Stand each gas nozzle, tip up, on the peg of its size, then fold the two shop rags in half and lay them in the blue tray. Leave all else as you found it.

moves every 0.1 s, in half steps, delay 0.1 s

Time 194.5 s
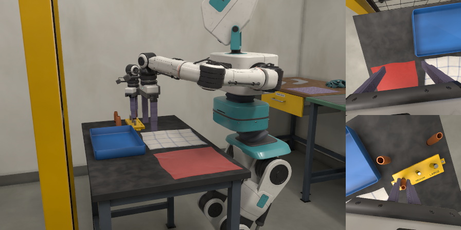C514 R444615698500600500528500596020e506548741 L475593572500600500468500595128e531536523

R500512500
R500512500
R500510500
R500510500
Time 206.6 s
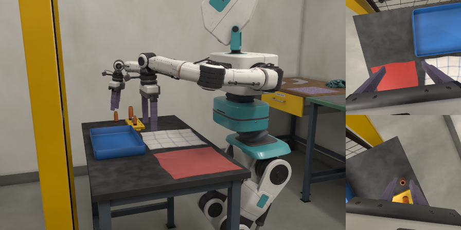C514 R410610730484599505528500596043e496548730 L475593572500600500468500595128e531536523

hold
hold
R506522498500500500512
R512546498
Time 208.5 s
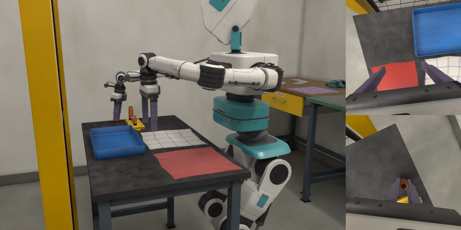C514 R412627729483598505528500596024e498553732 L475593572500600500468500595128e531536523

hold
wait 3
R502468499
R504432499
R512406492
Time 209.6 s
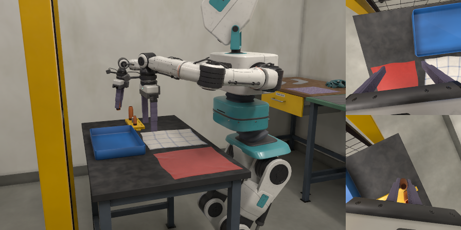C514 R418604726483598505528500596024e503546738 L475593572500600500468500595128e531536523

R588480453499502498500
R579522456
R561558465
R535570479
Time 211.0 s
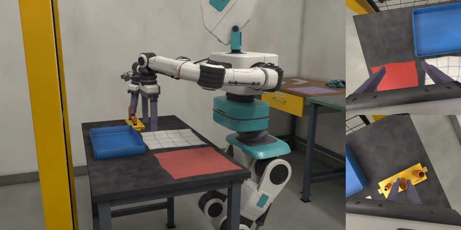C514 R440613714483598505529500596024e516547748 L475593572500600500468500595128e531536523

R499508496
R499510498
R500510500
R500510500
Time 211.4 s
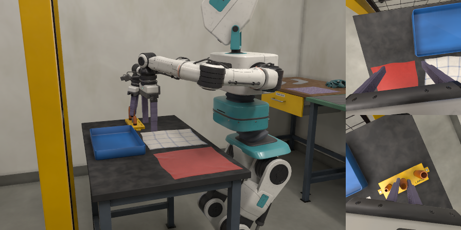C514 R440615713483598505528500596024e516547748 L475593572500600500468500595128e531536523

R500510500
R500512500
R500510500
R500510500
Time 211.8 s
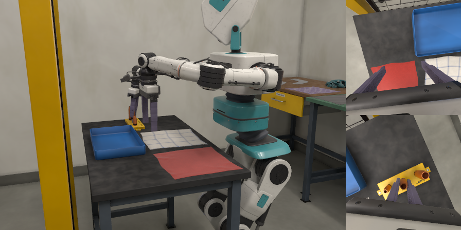C514 R440618713483598505528500596024e516547748 L475593572500600500468500595128e531536523

R502510499
R502510499
R500510500
R500510500
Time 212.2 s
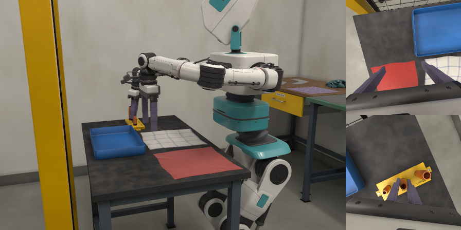C514 R440620713483598505528500596024e516548748 L475593572500600500468500595128e531536523

R500512500
R500512500
R500508500
R500504500
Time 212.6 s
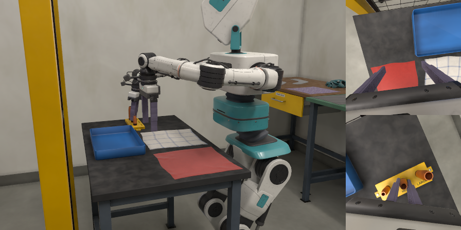C514 R440623713483598505528500596024e516548748 L475593572500600500468500595128e531536523

hold
hold
R500502500500500500515 L500500500500500500460
L500500500500500500460
L500500500500500500460
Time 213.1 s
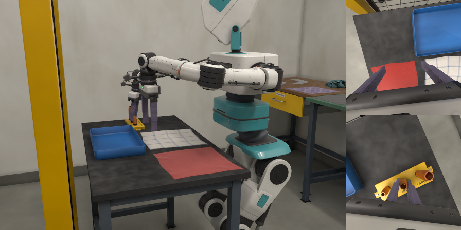C514 R440623713483598505528500596024e516548748 L475593572500600500468500595127e531536523

L500500500500500500460
L500500500500500500460
R500500500 L500500500500500500467
hold
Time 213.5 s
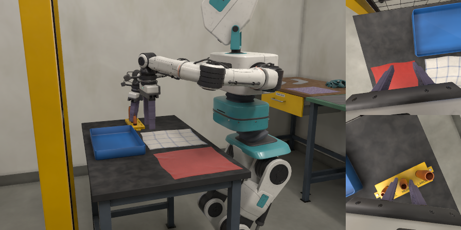C514 R440623713483598505528500596039e516548748 L475593572500600500468500595057e532536523

hold
R500494500500502500500 L501502504500498500500
R500480500499508498500 L508508514500488500500
R502464499499514498500 L516514526500478500500
R505452496498518499500 L521518535500470500500
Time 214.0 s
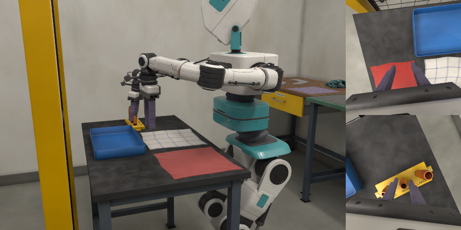C514 R440621713484599505531500595039e515548748 L476594573500600500465500594055e531536524

R510448493497522497500 L523520541500466500500
R517456489497526497500 L526522544500466500500
R525470480497526497500 L525522543500466500500
R536484475497526497500 L525522543500464500500
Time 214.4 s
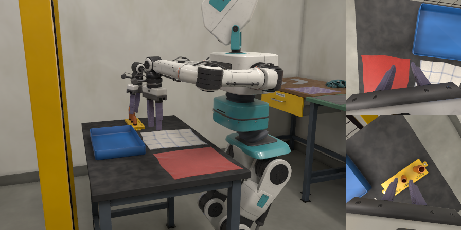C514 R442611712486599506546501589039e515547748 L481598582500600500444500583055e530538526

R545496468497526497500 L526522544502464499500
R551506462496524495500 L526522544502466499500
R554510459496524495500 L525522543500466500500
R556512458497526497500 L523522543500464500500
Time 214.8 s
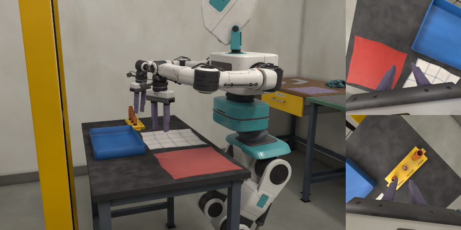C514 R451610705490599506562502578039e517546748 L486603591500600500424500565055e528540529

R558514457497526497500 L523522543502464499500
R558514457494526495500 L525522543502464499500
R556514458494526495500 L525522543500466500500
R554512459497526497500 L523522543500466500500
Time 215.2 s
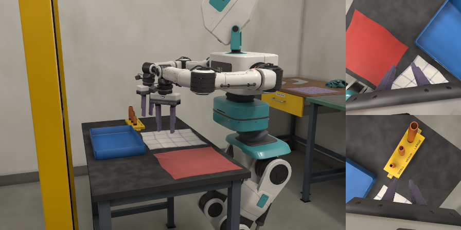C514 R464612696493600505576502565039e518547749 L491608600500600500409500542055e525542533

R556512456497524497500 L524522545500464500500
R556512456496524495500e493498498 L525522543500464500500
R554514459494526495500e493496498 L525520543500464500500
R552514459495526497500 L525520543502466499500
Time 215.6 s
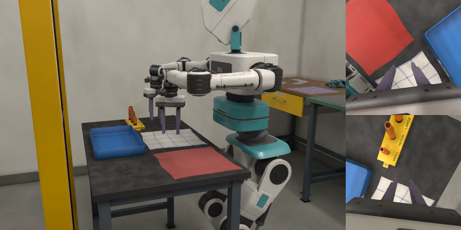C514 R476615686496600504587501549039e517547749 L497613610500600499401500517055e522544540

R551516462497524497500 L523524541502466499500
R543520468496522495500 L519526534500466500500
R530524476496520495500 L514530525500468500500
R516524485497516497500 L508528514500474500500
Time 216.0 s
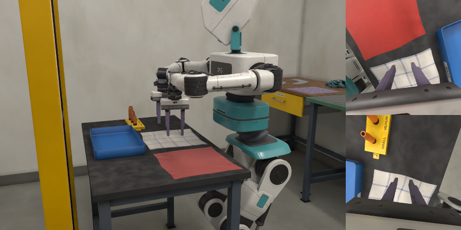C514 R487619678499600502595500532039e515548747 L502618619500600500400500491055e520547546

R510522493498512499500 L503524503500482500500
R503512497 L500514500
R500504500
hold
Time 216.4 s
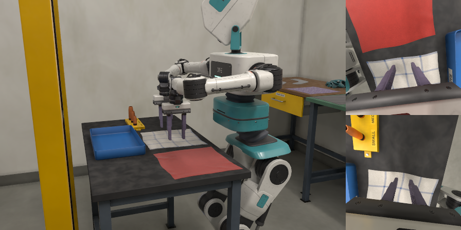C514 R489623676500600500597500524039e514549747 L503623620500600500403500477055e520550548

hold
hold
R504516501500502500516 L500518500
R507532502500504500500 L499534498502502499500
R507532502500504500500 L499534498
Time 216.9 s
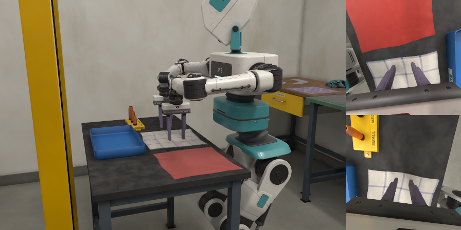C514 R489624676500600500597500523039e514549747 L503624620500600500403500477055e520550548

R502524501501502502500 L499526498501502502500
R500516500 L500518500
R502512499 L500510500
L500506500
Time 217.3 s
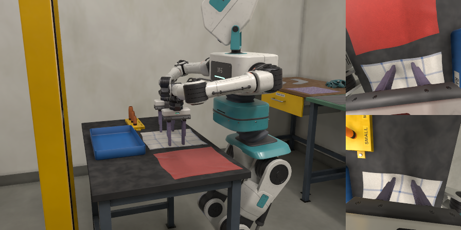C514 R490630677500600500598500521055e514551747 L503630620499600500402500478055e520553547

R500506500
hold
hold
R500506500500500500496 L500506500500500500496
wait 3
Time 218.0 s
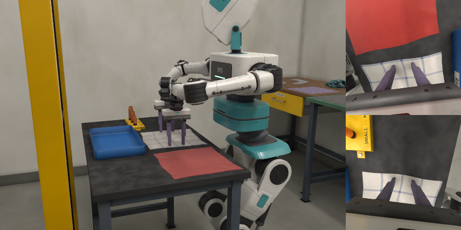C514 R490630677500600501598500521055e514551746 L503630620499600500402499478055e520553547

R500506500498500501496 L500506500500500500496
hold
R498506501500500500496 L500506500500500500496
hold
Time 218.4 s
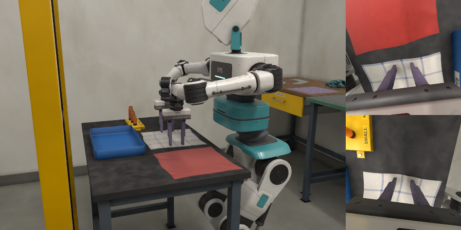C514 R491630677500600500598500521048e515551747 L503630620499600500402500479048e520553547

R498506499500500500496 L498506501500500500496
hold
R498506501498500501496 L500506500500500500496
hold
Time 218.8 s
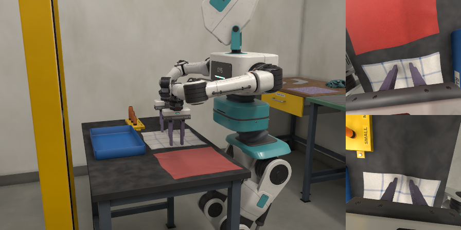C514 R491630676500600501598500521042e514551746 L503630620500600500402500478041e520553548

R498506501500500500496 L500506500500500500496
hold
R498506501500500500496 L498506499500500500496
hold
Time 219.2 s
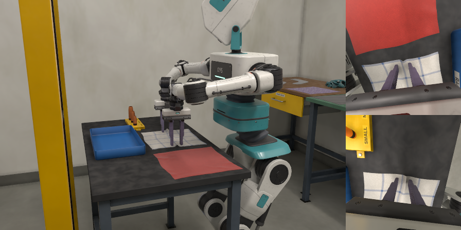C514 R491630676500600500598500521035e514551747 L503630620499600500402499479035e520553548

R498506501500500500496 L500506500500498500496
hold
R498506501500500500496 L500506500499500498496
hold
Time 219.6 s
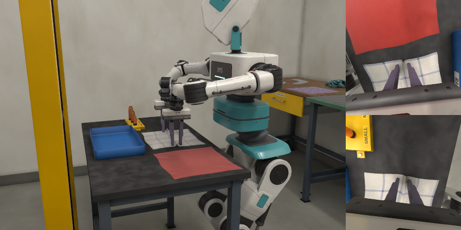C514 R490630676500600501598500521028e514551746 L503630620499600500403499478028e520553548

R500506500500500500496 L500506500500500500496
hold
R500506500499500498496 L502506499502502499496
hold
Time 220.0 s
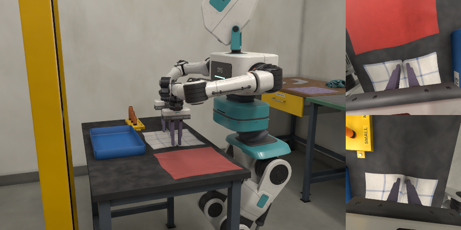C514 R490630676500600501598500521022e514551746 L502630620499600500402499478021e520553548

R498506501500500500496 L501506498499500498496
hold
R501506502500500500496 L502506499500500500496
hold
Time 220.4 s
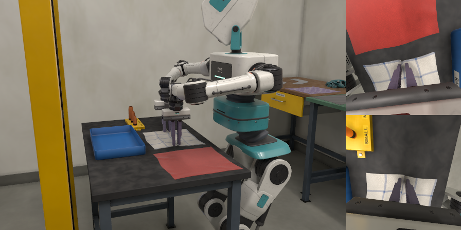C514 R490630676500600501598500521015e514551746 L502630620500600500402500478014e520554548

R501506502500500500497 L502506499499500498497
hold
R498506501500500500497 L502506499499500498497
hold
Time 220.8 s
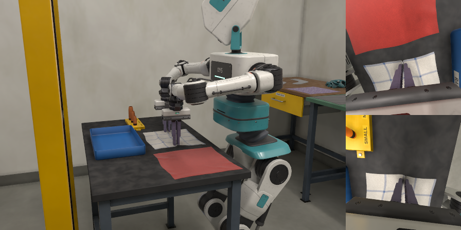C514 R491630676500600500598500521010e514551747 L502630620499600500402500478006e520554548

R496506501498500501497
hold
hold
R494474500499502504500 L501478498499502502500
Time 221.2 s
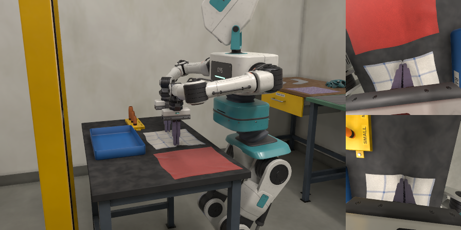C514 R491630676500600500598500521002e515551747 L502630620499600500402500478002e520554548

R494440500498502509500 L501444498497502505500
R496412499499502511505 L498414499497502509500
R493398498497500511500 L495400497497502511500
R484392496498500513500 L489396493497500511500
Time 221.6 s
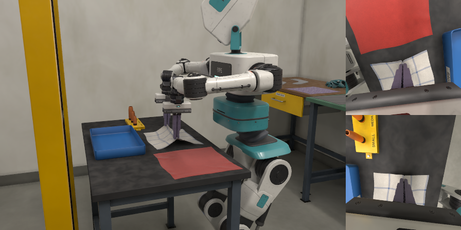C514 R490619676494600499598506520002e517548748 L502619620495600499402495479002e520547547

R479392492498498513500 L483398491496498514500
R467396487498496515500 L474400489494498514500
R453404483497496518500e474478483 L462404486494496516500e503466503
R430422477495496518500e466480477 L441420478495496518500e511448497
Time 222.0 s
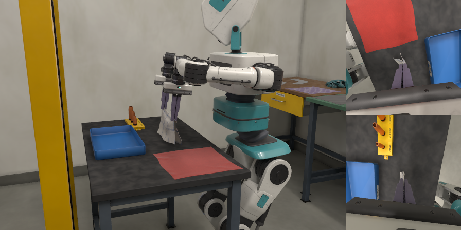C514 R485595674484599496596517521002e516544748 L498597618485599497403485479002e521534547

R411444468495496518500e460488470 L421442467495496518500
R399470463495496518500e456496465 L405464462496496520500
R392488461496496520500e461498466 L401484461495496518500
R390496460496496520500 L398494460495494518500
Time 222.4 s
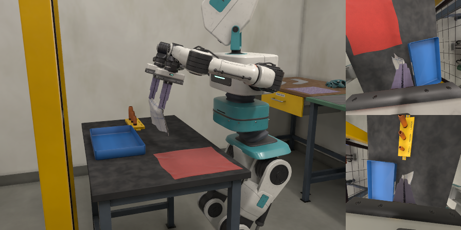C514 R468583668472596492593529523002e507541742 L483583612472596493407471477002e523525545

R390498462495496518500 L396500460495494518500
R392502461495496518500 L396502460495496518500
R392504461495496518500 L396506460495498518500
R393510463497496518500 L396512460494498516500
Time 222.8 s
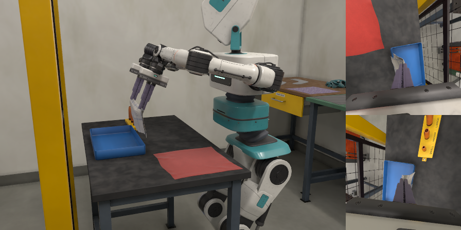C514 R444582659461591488588541525002e499542734 L460582604461591488412459474002e523526546

R391516464496498516500 L399520463494498516500
R393526465496498514500 L400528465496498514500
R397530468496498514500 L402532467497498511500
R404534472498500513500 L410534471497500509500
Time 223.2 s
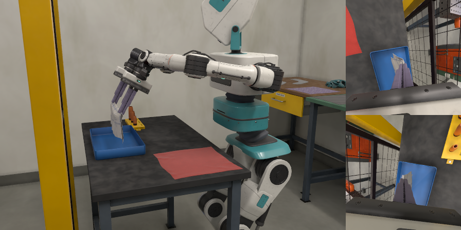C514 R421585651452586485583550525002e492545724 L439585596452586485418449475002e521530550

R413532476499500511500 L420532476497500509500
R432528481498500509500 L437528479498500509500
R450520488 L456522486498500507500
R475512495 L477512492
